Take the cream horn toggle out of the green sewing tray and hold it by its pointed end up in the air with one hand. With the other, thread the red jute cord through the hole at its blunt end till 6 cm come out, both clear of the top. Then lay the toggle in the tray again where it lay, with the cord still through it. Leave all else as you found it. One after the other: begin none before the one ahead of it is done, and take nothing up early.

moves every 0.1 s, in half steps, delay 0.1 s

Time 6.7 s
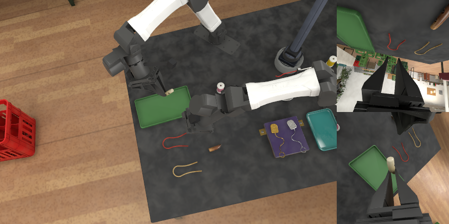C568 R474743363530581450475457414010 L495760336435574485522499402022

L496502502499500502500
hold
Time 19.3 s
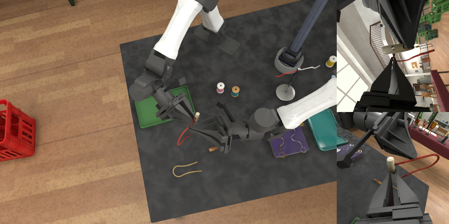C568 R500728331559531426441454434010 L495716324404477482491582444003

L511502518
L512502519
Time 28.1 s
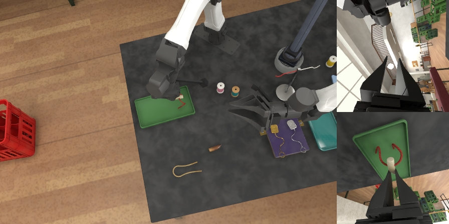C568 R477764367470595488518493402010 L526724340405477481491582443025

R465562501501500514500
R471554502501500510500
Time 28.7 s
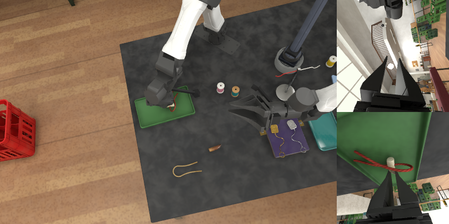C568 R468778366460591487519494402010 L526724340405477481491582443025

hold
hold
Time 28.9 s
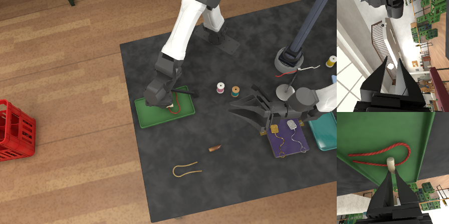C568 R467779366459590487519494402010 L526724340405477481491582443025

R499502497
R500500491
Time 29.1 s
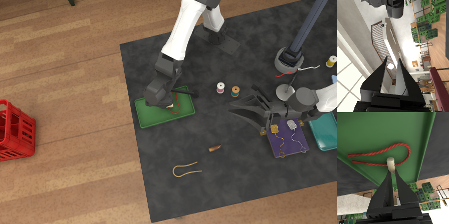C568 R467779366459590487519494402010 L526724340405477481491582443025

R499500490
R500500488
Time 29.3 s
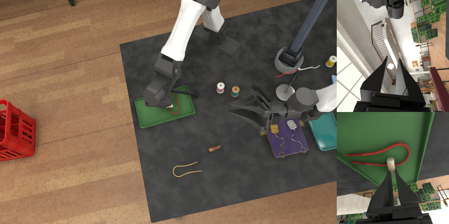C568 R467779365460591487519494402010 L526724341405477481491582443025

R498500487
R497500489499500502500
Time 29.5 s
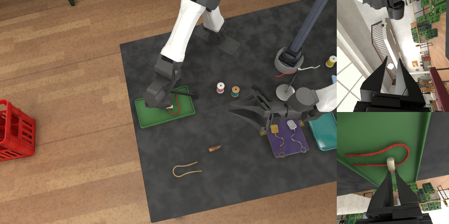C568 R467779364460591487519494402010 L526724340405477481491582443025

hold
R499502497
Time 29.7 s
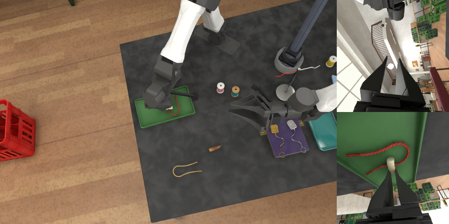C568 R467778363459590487519494402010 L526724340405477481491582443025

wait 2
R498494499498500499500
R497484498496500500500
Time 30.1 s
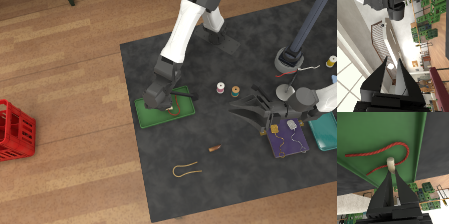C568 R467779363459590487519494402010 L526724340405477481491582443025

R493468496488500500500
R484452496480502498500
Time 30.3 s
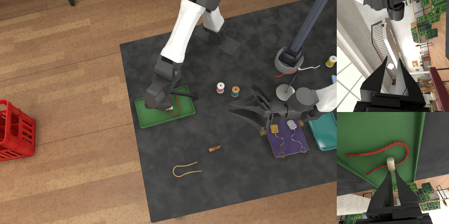C568 R467778363460590486519493402010 L526724340405477481491582443025

R473440494471502498500
R468436491466502499500
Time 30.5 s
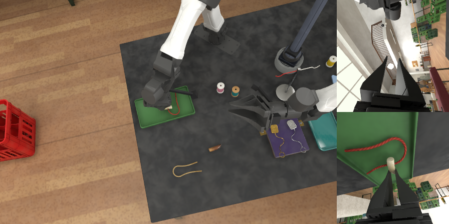C568 R466774363460590481519487403010 L526724340405477481491582443025

R462434490462500499500
R457438491462500499500
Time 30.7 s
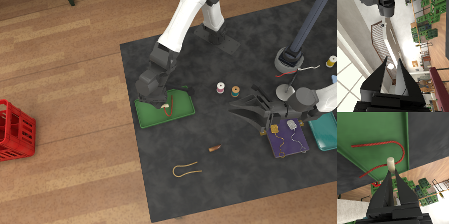C568 R462768362461587471518477404010 L526724340405477481491582443025

R449446492467500497500
R443452491473500499500
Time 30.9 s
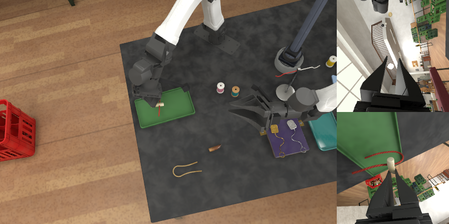C568 R458762361461583460517464408010 L526724340405477481491582443025

R437456490479500500500
R438464488486500501500
